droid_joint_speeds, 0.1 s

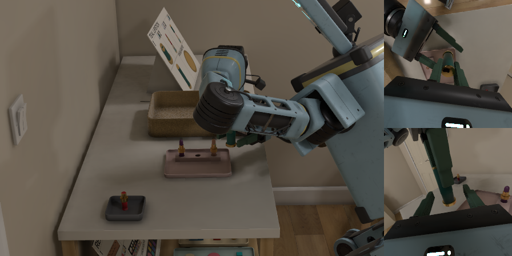R joints 71 -3 -69 109 -152 31 11, 353 276 113, 15 99 0, 99 -15 0, 70. L joints -11 115 67 134 -63 92 -98, 353 275 152, 0 0 -100, -28 96 0, 26. Torso joints 316. Base. Camera -614 1663 917, 57 -71 -41, -79 -61 -3

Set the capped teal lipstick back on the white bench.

[-0.10, 0.30, 0.05, 0.37, 0.04, 0.07, -0.01, 0.36, 0.00, 0.00, 0.00, 0.00, 0.00, 0.00, 0.00, 1.00, 0.000, 0.000, 0.000, 0.00]
